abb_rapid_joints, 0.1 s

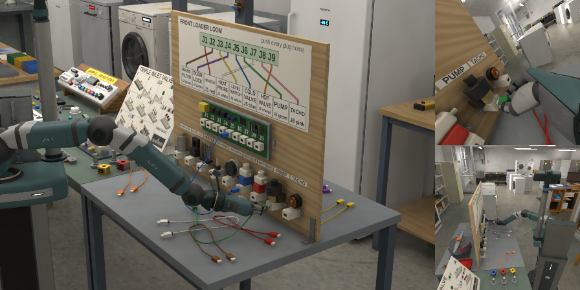R joints -71 75 58 -27 81, 306 813 81, -32 90 -31, 95 32 -4, 4, tips 13 33 124, 15 60 126, 7 45 63. Torso joints 668. Base. Camera 2172 95 995, -90 27 -33, 29 96 -1
MoveAbsJ [-70.8,75.1,58.2,-27.4,80.9], vmax, fine, tool0;
g_MoveTo 4.3;
Set_thumb [12.6,33.1,124.2];
Set_index [15.5,59.8,125.7];
Set_middle [6.6,45.0,63.1];
Set_torso [668.4];
Set_base [0.0,0.0,0.0];

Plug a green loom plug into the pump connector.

MoveAbsJ [-71.2,78.7,56.1,-35.1,86.4], vmax, fine, tool0;
g_MoveTo 0.0;
Set_thumb [16.8,52.1,117.7];
Set_index [18.7,40.1,118.0];
Set_middle [6.6,45.0,63.0];
